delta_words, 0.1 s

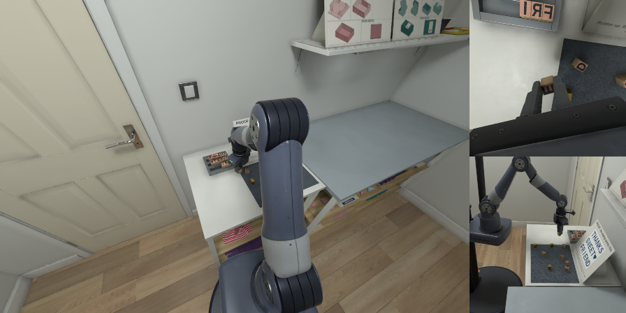R 21 612 529, -2 100 5, 68 -3 74, 21. Base. Camera 702, 0 70 71, 100 0 0

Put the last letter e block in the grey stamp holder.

R left 31 down 1 away 20 tipaway 1 ccw 23 tipright 1 close 21 B500500500
